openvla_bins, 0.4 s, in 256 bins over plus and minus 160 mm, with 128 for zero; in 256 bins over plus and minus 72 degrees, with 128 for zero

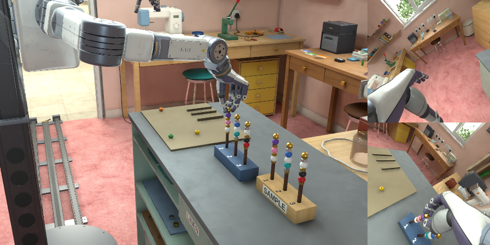R 136 -45 1234, 0 93 37, 72 -25 64, 8, tips 15 35 124, 24 58 126, 6 58 125, -10 40 62, -21 40 56. L -164 -511 1834, 0 93 37, -79 22 -57, 96, tips 15 12 123, 21 -106 124, 4 -106 125, -13 -107 122, -28 -104 102. Base. Camera 591, 0 -93 -37

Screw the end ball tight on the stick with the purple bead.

128 128 128 128 182 150 0 128 131 127 128 126 127 128 126 127 128 128 126 128 129 126 128 128 128 128 128 128 255 128 128 128 128 128 128 128 128 128 128 128 128 128 128 128 128 128 128
